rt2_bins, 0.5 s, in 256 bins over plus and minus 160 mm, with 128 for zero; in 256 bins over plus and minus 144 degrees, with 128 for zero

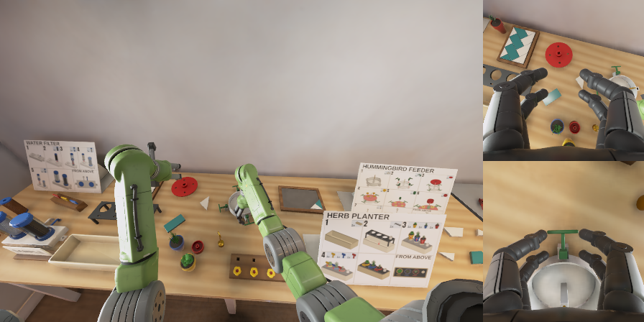R 538 -57 46, -23 -4 -97, -23 97 2, 46, tips 18 -31 147, 18 30 147, -18 32 146, -18 -32 146. L 569 259 330, 64 8 -77, 14 -99 1, 46, tips 18 31 147, 18 -31 147, -18 -33 147, -18 33 147. Base. Camera 119 -3 767, 76 -4 -65, -5 -100 0

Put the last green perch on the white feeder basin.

0 120 121 156 128 128 128 162 128 128 128 128 128 128 128 126 128 128 129 128 128 128 128 128 128 128 162 128 128 128 128 128 128 128 128 128 128 128 128 128 128 128
